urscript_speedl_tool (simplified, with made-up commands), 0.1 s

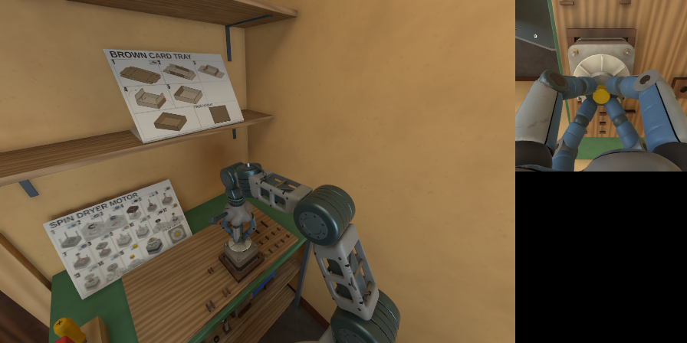R -69 552 482, 0 100 0, 4 0 100, 22, tips 0 -20 157, 21 0 157, 0 20 158, -21 0 158. Base. Camera 728, 0 50 87, 100 0 0

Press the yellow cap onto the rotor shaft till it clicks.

speedl(in_tool([0.000, 0.000, 0.000, 0.00, 0.00, 0.00]), a=5)
rq_move(251)
set_thumb([0.000, 0.041, -0.045])
set_index([-0.084, 0.000, -0.064])
set_middle([0.000, -0.153, -0.077])
set_ring([0.096, 0.000, -0.063])
set_base([0.000, 0.000, 0.00])
